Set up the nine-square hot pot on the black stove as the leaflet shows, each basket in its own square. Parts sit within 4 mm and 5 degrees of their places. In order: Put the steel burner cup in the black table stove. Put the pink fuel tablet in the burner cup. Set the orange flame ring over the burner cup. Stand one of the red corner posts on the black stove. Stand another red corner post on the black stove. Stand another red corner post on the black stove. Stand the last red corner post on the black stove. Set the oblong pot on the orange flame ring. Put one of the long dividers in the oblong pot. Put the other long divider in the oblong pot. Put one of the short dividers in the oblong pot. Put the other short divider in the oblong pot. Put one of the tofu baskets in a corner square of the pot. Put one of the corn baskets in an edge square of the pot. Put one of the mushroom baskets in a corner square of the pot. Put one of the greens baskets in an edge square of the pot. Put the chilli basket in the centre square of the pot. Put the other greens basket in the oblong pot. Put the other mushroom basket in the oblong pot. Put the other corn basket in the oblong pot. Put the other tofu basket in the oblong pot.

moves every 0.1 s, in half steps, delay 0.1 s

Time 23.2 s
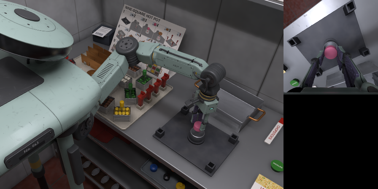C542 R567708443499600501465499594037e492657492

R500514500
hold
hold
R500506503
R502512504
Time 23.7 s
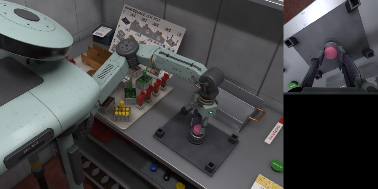C542 R567711443500600500465500594037e493659493

R502518504
R502520501e499502502
R500522500
R500518500
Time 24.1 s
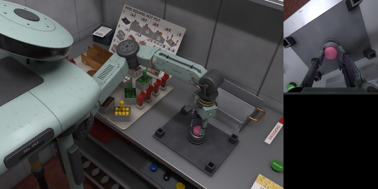C542 R568715444500600500465500594037e493661493

R500512500
hold
hold
R500500500500500500540
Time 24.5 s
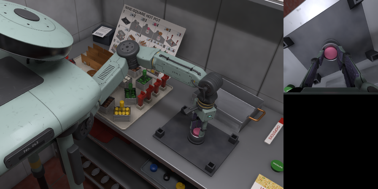C542 R568717444500600500465500594037e493661494

R500500500500500500540
R500500500500500500540
R500500500500500500539
hold
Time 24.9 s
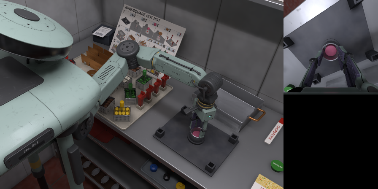C542 R568717444500600500465500594048e493661494

hold
hold
hold
R500498500
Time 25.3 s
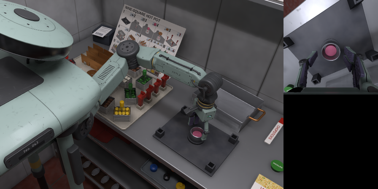C542 R568717444500600500465500594080e493661494

R500486500
R500474500
R500478500
hold
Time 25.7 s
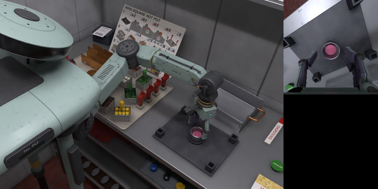C542 R568715444500600500465500594080e492660493

hold
hold
R495474504
R483448512500498500500
